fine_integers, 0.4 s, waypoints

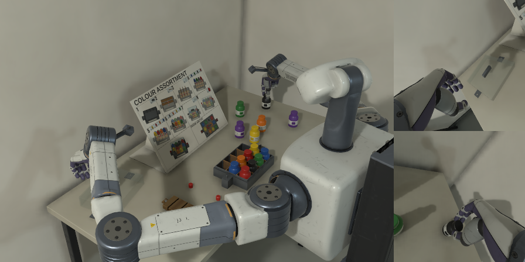R 723 -579 846, 0 0 -100, 76 -65 0, 22, tips 14 27 124, 24 63 126, 6 65 125, -10 40 62, -21 39 56. L 615 370 972, 0 0 -100, -100 0 0, 30, tips 15 -24 124, 21 -69 126, 4 -69 125, -12 -70 122, -28 -72 109. Base. Camera -391 857 1833, 62 -56 -55, -68 -73 -2
72329,-57927,84648,-28510,-13121,54,2179,1435,2686,12430,2413,6274,12580,613,6456,12503,-972,4026,6185,-2088,3947,5592,61521,37000,97155,22213,-22203,-3,3030,1513,-2400,12410,2095,-6917,12551,412,-6942,12493,-1240,-6964,12166,-2758,-7226,10907,0,0,0

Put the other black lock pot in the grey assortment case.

72330,-57925,86064,-28507,-13119,57,700,1643,4086,12080,2227,5468,12281,591,5849,12294,-966,4074,5756,-2083,3979,5326,61562,36981,97127,22210,-22201,-6,3034,1529,-2394,12407,2091,-6891,12566,413,-6873,12541,-1242,-6957,12169,-2744,-7230,10906,0,-3,-1
